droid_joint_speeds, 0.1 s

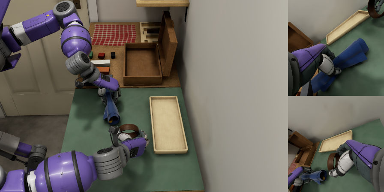R joints 120 54 -83 72 -44 57 -150, 630 -181 937, -26 89 -38, 93 12 -36, 65, tips 15 10 124, 21 89 126, 4 91 126, -13 85 122. L joints 143 27 -107 111 64 -79 93, 553 42 875, 0 4 -100, -100 -9 0, 11, tips 17 -29 125, 21 -56 126, 4 -53 125, -13 -50 122. Torso joints 280. Base. Camera 649 -789 1634, 4 75 -66, 100 -4 2

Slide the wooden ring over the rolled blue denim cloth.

[0.00, 0.00, 0.00, -0.01, 0.00, 0.00, 0.00, 0.48, 0.000, 0.000, 0.000, 0.000, 0.000, 0.000, 0.000, 0.000, 0.000, 0.000, 0.000, 0.000, 0.04, -0.03, 0.06, -0.05, 0.08, -0.04, -0.05, 1.00, 0.000, 0.000, 0.000, 0.000, 0.000, 0.000, 0.000, 0.000, 0.000, 0.000, 0.000, 0.000, 0.000, 0.000, 0.000, 0.00]
